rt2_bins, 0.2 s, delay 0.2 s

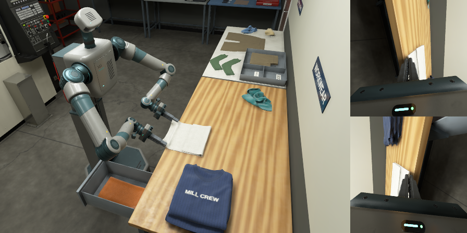R 546 -124 843, 89 0 -45, -45 -1 -89, 4. L 545 122 844, 90 1 -44, 44 0 90, 3. Base. Camera 975 -1094 1941, -26 73 -63, 95 32 -2

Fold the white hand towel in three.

0 138 128 137 128 141 128 248 138 128 137 128 140 128 249 128 128 128
